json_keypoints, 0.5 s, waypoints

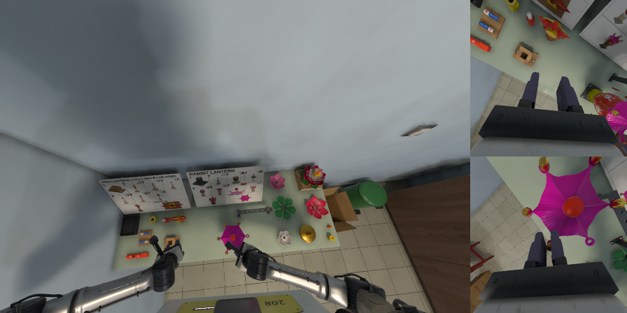R 109 -18 212, 15 35 -93, 91 -41 0, 12. L 147 280 240, 38 16 -91, 39 -92 0, 34. Base. Camera 219 -4 1058, 40 -2 -91, -6 -100 0
{"right": {"points": [90.2, -59.2, 323.3, 94.0, -11.2, 212.2, 123.1, -24.2, 212.2]}, "left": {"points": [101.6, 261.1, 348.9, 157.8, 255.3, 239.6, 136.8, 304.8, 239.4]}, "base": [0.0, 0.0, 0.000]}

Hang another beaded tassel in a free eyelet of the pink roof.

{"right": {"points": [89.8, -58.2, 317.1, 88.7, -8.6, 205.7, 128.6, -27.0, 205.8]}, "left": {"points": [101.5, 261.0, 348.6, 157.6, 255.1, 239.3, 136.6, 304.6, 239.1]}, "base": [0.0, -0.1, 0.000]}
